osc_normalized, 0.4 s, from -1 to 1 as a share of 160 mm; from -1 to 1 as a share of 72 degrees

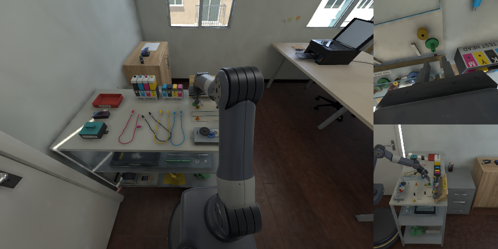R 700 94 77, 54 8 -84, -15 99 0, 31. Base. Head 0 50. Camera 19 154 594, 64 0 -77, 0 -100 0

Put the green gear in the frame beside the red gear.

[-0.008, -0.004, -0.017, 0.000, 0.000, 0.000, 0.43, 0.000, 0.000, 0.000, 0.000, 0.000]
